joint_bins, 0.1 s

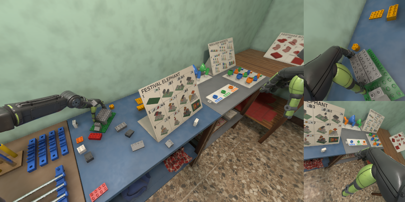R joints 92 67 -56 114 -101 96 -138, 451 -308 356, -1 0 -100, 100 1 -1, 96, tips 15 -12 123, 21 106 124, 4 106 125, -13 107 122, -28 104 102. L joints 82 64 -103 78 81 -32 19, 571 417 51, 1 -4 -100, -100 6 -1, 96, tips 15 10 124, 23 -102 126, 6 -100 126, -10 -43 56, -22 -42 51. Torso joints 398. Base. Camera 106 14 597, 75 13 -65, 17 -99 0

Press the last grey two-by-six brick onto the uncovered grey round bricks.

128 128 128 128 128 128 128 255 128 128 128 128 128 128 128 128 128 128 128 128 128 128 128 128 128 128 128 128 128 128 254 128 128 128 128 128 128 128 128 128 128 128 128 128 128 128 128 128 128 128
